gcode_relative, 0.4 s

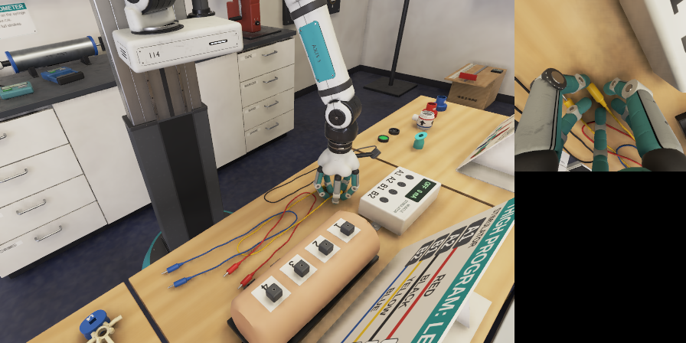R 537 269 17, 0 3 -100, 18 -98 -3, 41, tips 0 -36 147, 21 -7 148, 15 20 148, -14 20 148, -21 -7 148. Base. Camera 1012 -244 581, -71 40 -58, 52 85 -6

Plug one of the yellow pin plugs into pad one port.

G91 G1 X0.0 Y0.0 Z0.0 A0.0 B0.0 C0.0 S35.4
M100 (thumb) 0.0 -0.4 -2.3
M100 (index) -6.3 2.2 -1.3
M100 (middle) -0.4 -1.1 0.1
M100 (ring) 0.2 -1.0 0.0
M100 (little) 5.8 1.7 -0.8
